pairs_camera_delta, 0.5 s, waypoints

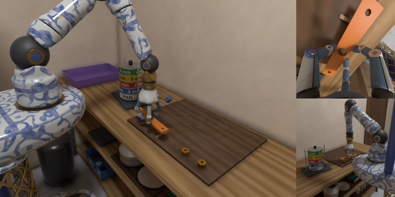R 1 90 912, -2 91 42, -84 21 -50, 42, tips 0 -34 147, 22 14 145, -23 15 145. Base. Camera 553, 3 -90 -43

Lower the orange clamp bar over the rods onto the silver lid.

position x=-8 y=-68 z=-3 rotation rx=+0.0 ry=+0.7 rz=+0.1 grip=-15 thumb thumb_x=+0 thumb_y=+15 thumb_z=-4 index index_x=-8 index_y=-6 index_z=-3 middle middle_x=+8 middle_y=-5 middle_z=-3 | base forward=+0 left=+0 turn_left=+0.0
